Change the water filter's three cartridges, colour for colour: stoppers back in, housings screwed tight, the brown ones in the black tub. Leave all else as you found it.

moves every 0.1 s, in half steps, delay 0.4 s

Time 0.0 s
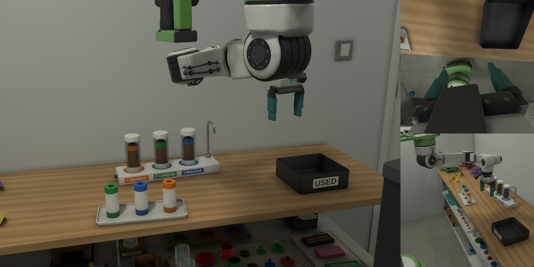C516 R567582568500600500588500547094e489537546

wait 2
Re501496498
R500502500e499492498
Re499488496
Re500488494
Re500484494
Re500484494
Re499484496
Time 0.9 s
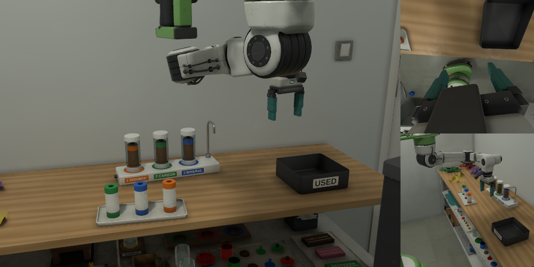C516 R567582569500600500588500547094e489536545

R500498500e499484496
R500498500e499490496
R500496500e501492498
hold
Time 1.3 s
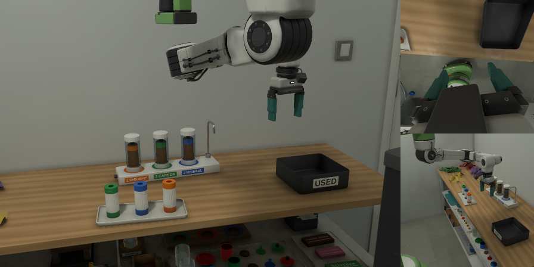C516 R567583569500600500588500547094e489533544

hold
B501500500
B505499500
B511497500
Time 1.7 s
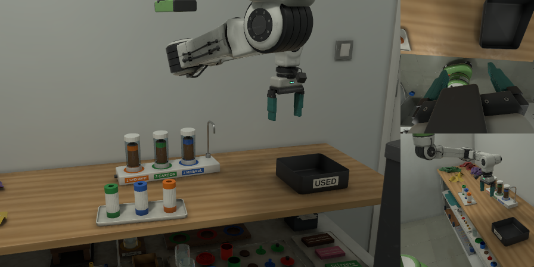C516 R567583569500600500588500547094e489530543

B518495500
R500500500 B523493500
B527492500
B531492500
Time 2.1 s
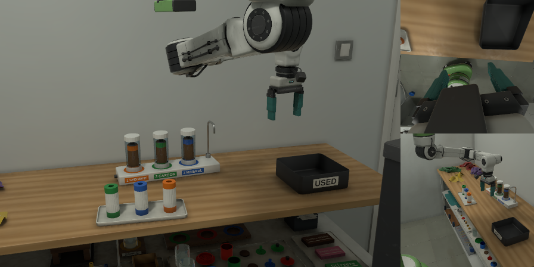C516 R567582569500600500588500547094e489530544

B533492500
R500500500 B533491501
B533491501
B531492500
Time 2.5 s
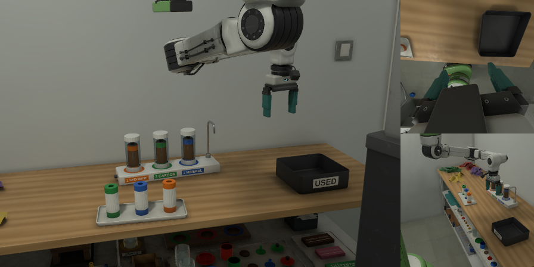C516 R565582581500600500588500547094e486530554

B527493500
B523493500
B518495500
B511497500
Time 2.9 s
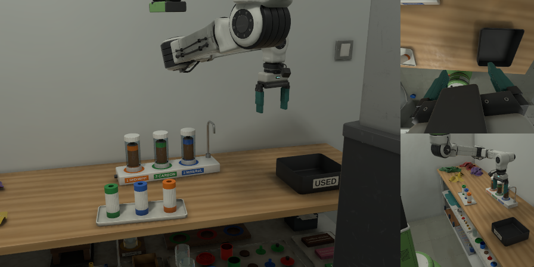C516 R561582594500600500588500547094e483530569

B505499500
hold
hold
R489502501500510500478
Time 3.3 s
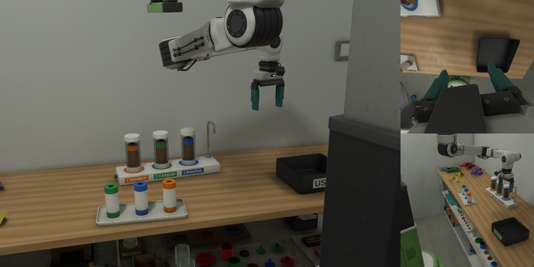C516 R559583606500600500588500547094e480530580

R475504501500524500500
R451508502500542500500
R430510504500558500500
R410514507500566500500e434482447
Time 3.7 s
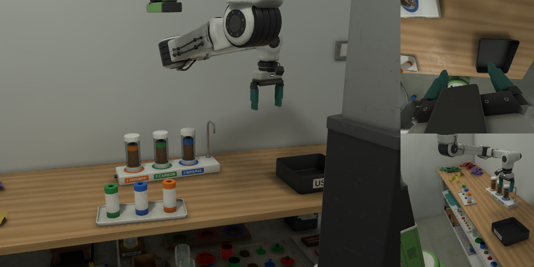C516 R558582606500600500589500546094e480530581

R400516508500568500500e434480441
R395516509500570500500e436482435
R395516509500570500500e442484435
R393516508500570500500e448486435
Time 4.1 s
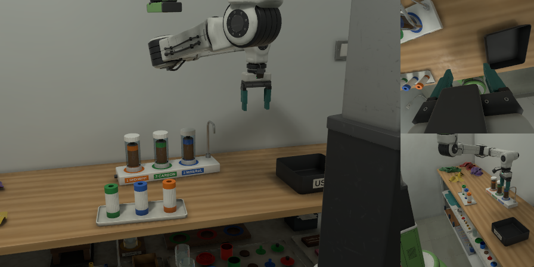C516 R546585607500600500599500514072e472529575

R393518508500570500500e454486436
R396518507500570500500e463484443
R396516507502570501500e466484444
R395516509502570501500e472488448
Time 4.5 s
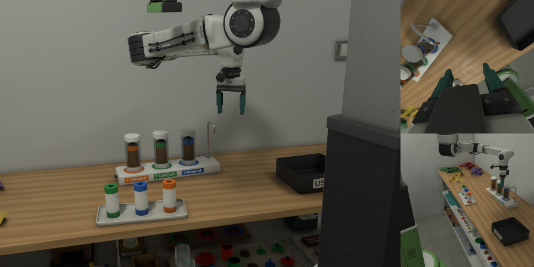C516 R527588609500600500595500470072e459525562

R395518509500570500500e476490453
R396518507499572502500e482492461
R396516507501572502500e484494462
R395516509502570501500e487494467
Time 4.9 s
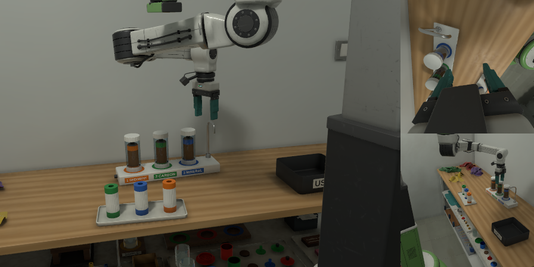C516 R504592610501600500568500427072e450522549

R395518509500570500500
R395516509500570500500
R396516507500570500500
R398516507502570501500
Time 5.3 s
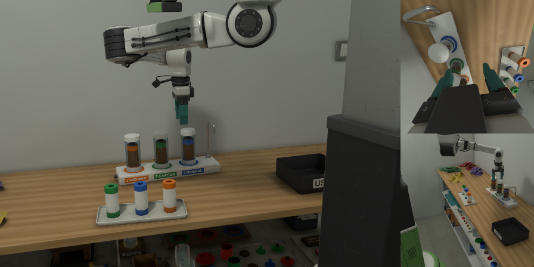C516 R482596612500600500523500403072e446521540

R399518510502570501500e501504498
R406516508502568501500e502502507
R419512505499562502500
R443508504499546502500
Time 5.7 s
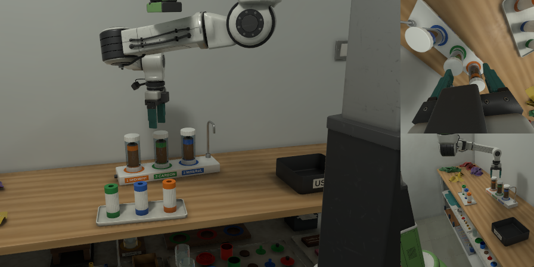C516 R456600614501600499466500406072e444521535

R465506504502530501500
R485502502502514501500
hold
hold
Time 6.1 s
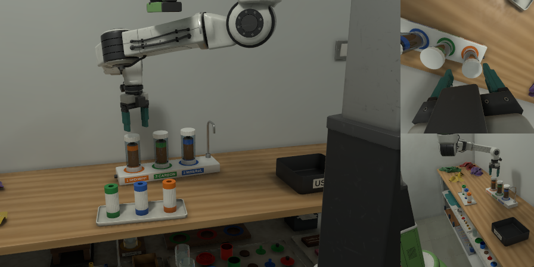C516 R439603615500600500430500428072e445522536

hold
hold
R499508502500504500500
R499518502500508500500
R499534502500508500500
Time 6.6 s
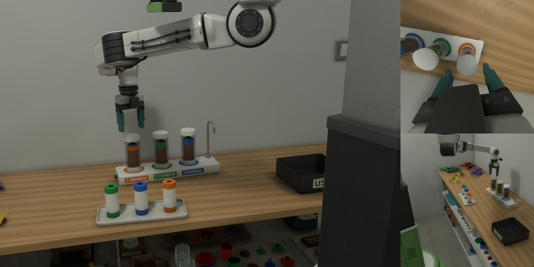C516 R434604616500600500421500438072e445523537

R498548501
R500556500500502500500
R500554500
R500540500
R500524500e504508507
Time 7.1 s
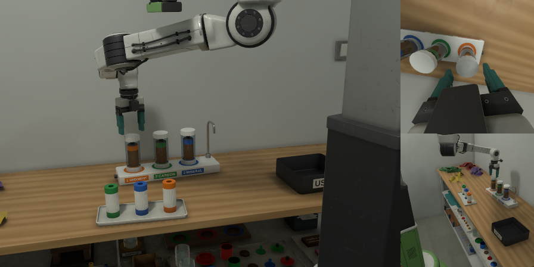C516 R434606616500600500419500441072e446526538

R500510500
R500502500
hold
hold
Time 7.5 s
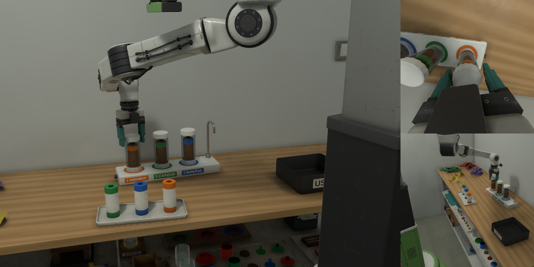C516 R434618616500600500418500442072e448533540

R500498500500500500460
R500498500500500500460
R500500500500500500460
hold
R502500501500500500460
R501498498500500500490
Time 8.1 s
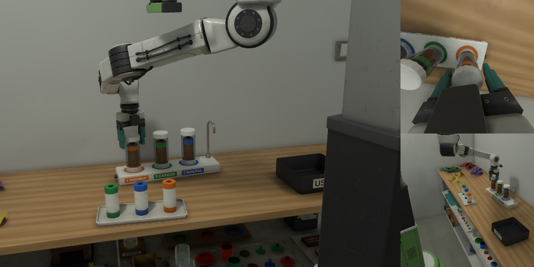C516 R434620616500600500418500442072e449533540

R501498498500496500490
R501498498500478500490
R501498498500452500500
R500498500500422500500
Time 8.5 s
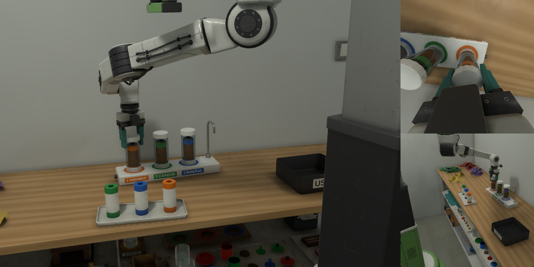C516 R434620616500600500418500442059e449533540

R501498498500398500500e499500502
R501498498500386500500
R501498498500386500500
R500498500500388500500e500500500
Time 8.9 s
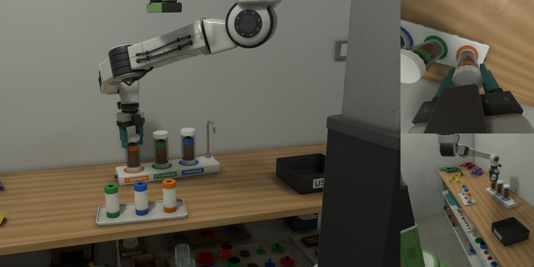C516 R434620616500600500433500425058e449533540

R500498500500388500500
R500498500500386500500
R500498500500386500500e500500500
R500498500500388500500
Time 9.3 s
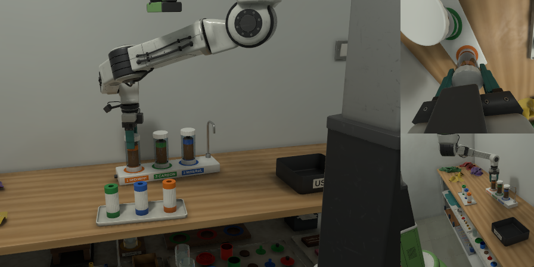C516 R434620616500600500509500400058e449534540

R500498500500388500500
R500498500500388500500e500502500
R500498500500386500500
R500498500500386500500
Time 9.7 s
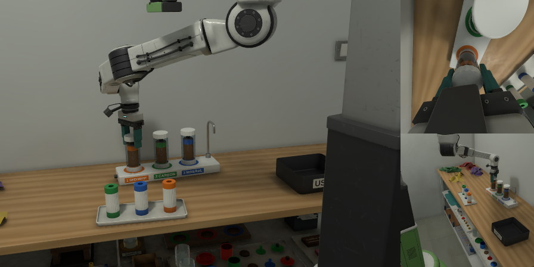C516 R434620616500600500579500439058e449534540

R500498500500388500500e500502500
R500498500500388500500
R500498500500388500500e500500500
R498498499500388500500
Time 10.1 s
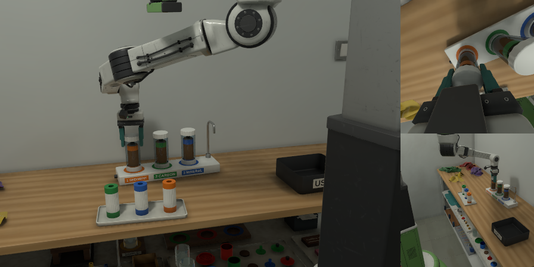C516 R434620616500600500598500518058e449535539

R498498499500386500500
R498498499500386500500e501502496
R498498499500388500500
R500498500500388500500
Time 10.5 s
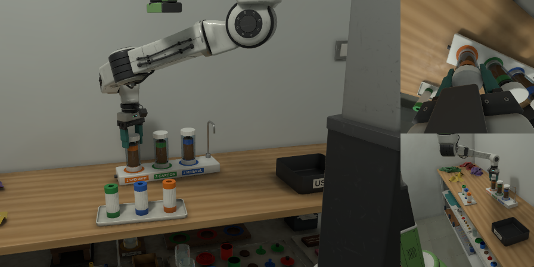C516 R434620616500600500554500584058e449535539

R498498499500394500500e501504498
R498498499500432500500
hold
R498498499500496500500
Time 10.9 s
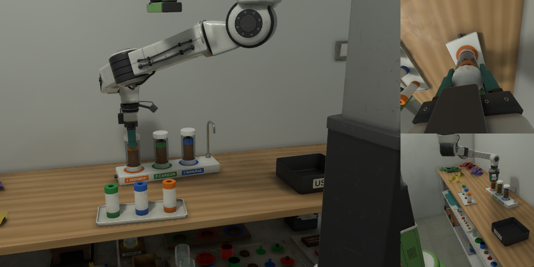C516 R434619616500600500474500597058e449536539

hold
R498498499500500500510
R498498499500500500509
hold
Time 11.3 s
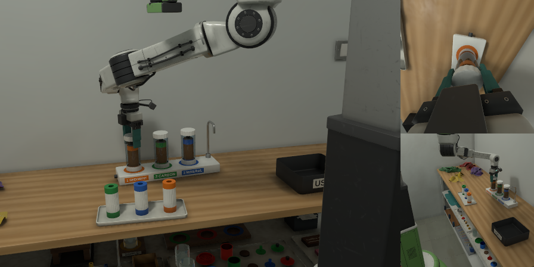C516 R434619616500600500438500579058e450537539

hold
R501500498500502500500
R502500499
R502500499500508500500
R500500500500546500500
R500500500500588500500e499494502
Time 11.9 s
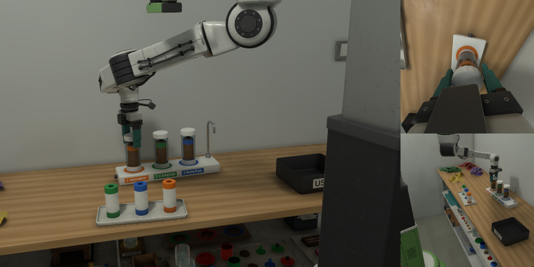C516 R434619616500600500438500578067e449537539

R500500500500608500500
R500498500500612500500
R502500501500612500500e498492499
R502498501500612500500
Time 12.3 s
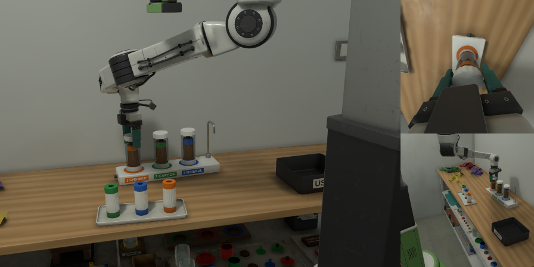C516 R434619616500600500449500586067e449537539

R500498500500612500500
R500498500500610500500e499496504
R500500500500610500500
R500498500500612500500e498494506
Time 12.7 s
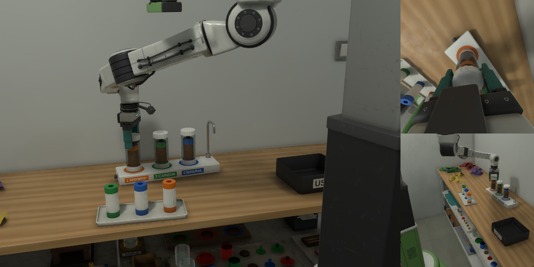C516 R434620616500600500527500596067e449536539

R501500498500612500500
R500498500500612500500
R500500500500612500500e499494502
R500500500500612500500
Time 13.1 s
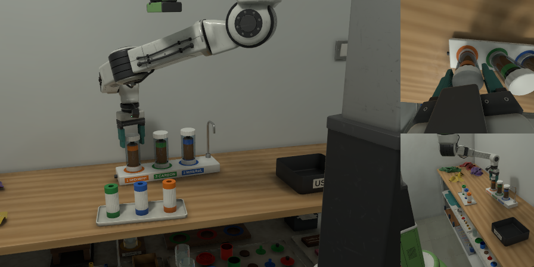C516 R434619616500600500589500546067e449535539

R500498500500612500500
R501500498500612500500e498494499
R500500500500612500500
R500498500500612500500
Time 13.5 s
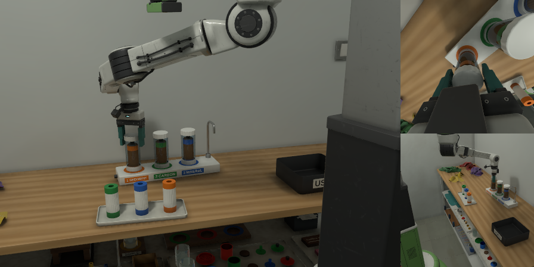C516 R434619616500600500594500465067e449534540

R502498501500612500500e499496502
R501500498500612500500
R500500500500612500500
R500500500500604500500e499496502
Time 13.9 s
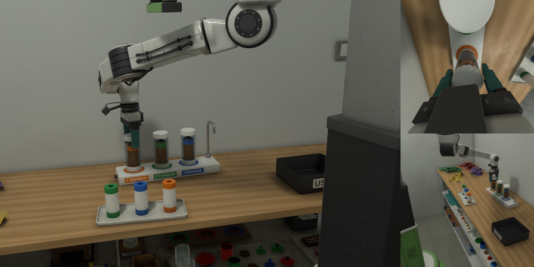C516 R434619616500600500538500408067e449533540

R500498500500566500500
hold
hold
hold
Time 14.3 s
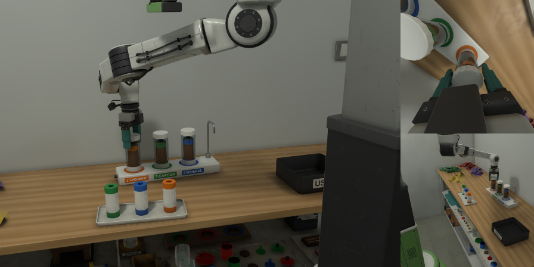C516 R434619616500600500467500405067e449533540

R500500500500500500460
R500500500500500500460
R500498500500500500460
hold
hold
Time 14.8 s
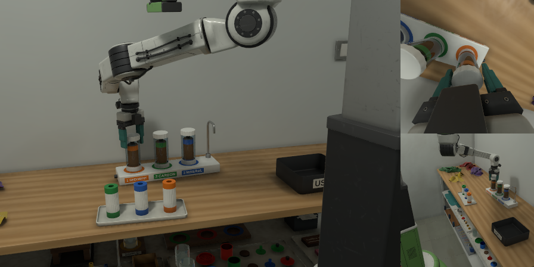C516 R434619616500600500434499425067e449532540

R500500500500500500460
R501500498500500500490
R501500498500500500490
R501500498500476500490
R501500498500434500500
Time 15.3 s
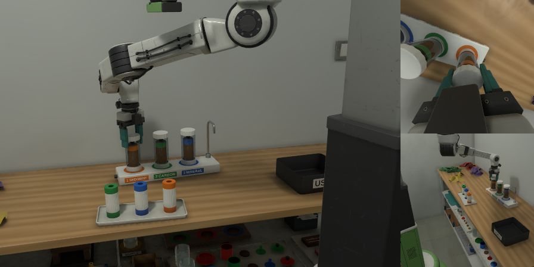C516 R434619616500600500433500425058e449532540

R501500498500404500500e499498496
R501500498500394500500
R500500500500392500500
R500500500500392500500
R500500500500392500500e500500500
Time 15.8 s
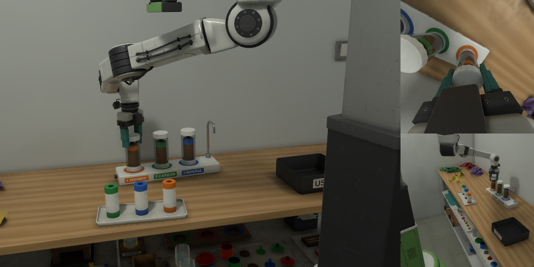C516 R434619616500600500451500413058e449533540

R500500500500392500500
R500500500500392500500
R500500500500392500500e501502498
R500500500500392500500
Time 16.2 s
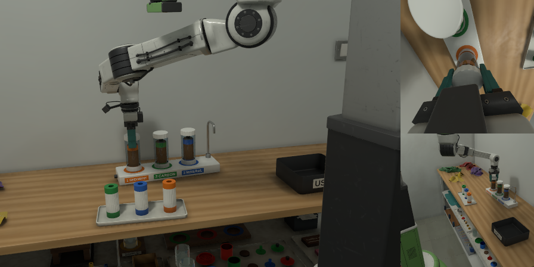C516 R434619616500600500527500404058e449534540

R500500500500392500500
R500500500500392500500e500502500
R500500500500392500500
R500500500500392500500
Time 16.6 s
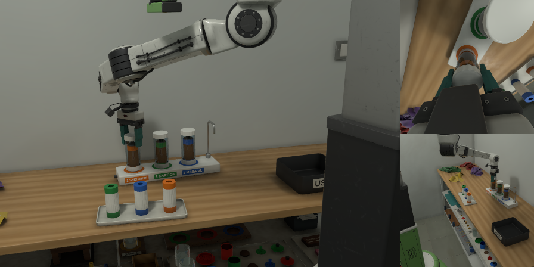C516 R434619616500600500588500452058e449534539

R500500500500392500500e500502500
R498500499500392500500
R498500499500392500500
R498500499500392500500e501506502
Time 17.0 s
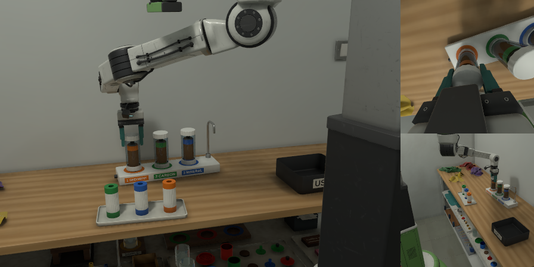C516 R434619616500600500596500529058e449534539

R498500499500392500500
R498500499500392500500
R498500499500392500500e501502498
R498500499500392500500
